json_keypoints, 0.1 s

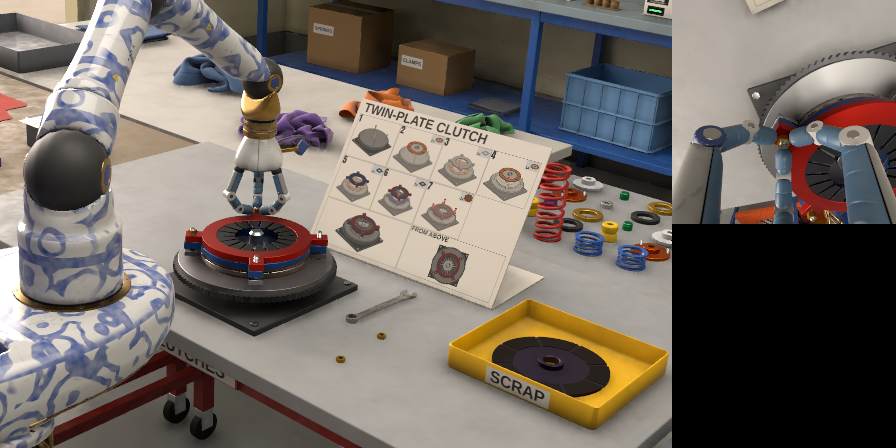R 568 147 101, -1 0 -100, -73 -68 0, 17, tips 0 -18 132, 13 8 132, -14 8 132. Base. Camera -734 -1134 822, 71 60 -37, 66 -75 6
{"arm": {"points": [568.9, 146.3, 220.8, 581.4, 159.4, 100.8, 554.4, 134.2, 100.9], "thumb": [0.0, -17.6, 132.2], "index": [13.5, 7.6, 132.0], "middle": [-14.5, 7.8, 132.3]}, "base": [0.0, 0.0, 0.000]}

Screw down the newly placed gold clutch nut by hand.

{"arm": {"points": [569.3, 147.0, 220.7, 575.4, 169.1, 100.7, 561.0, 124.8, 100.8], "thumb": [0.0, -20.4, 132.3], "index": [20.5, 11.5, 132.0], "middle": [-17.9, 10.0, 132.5]}}
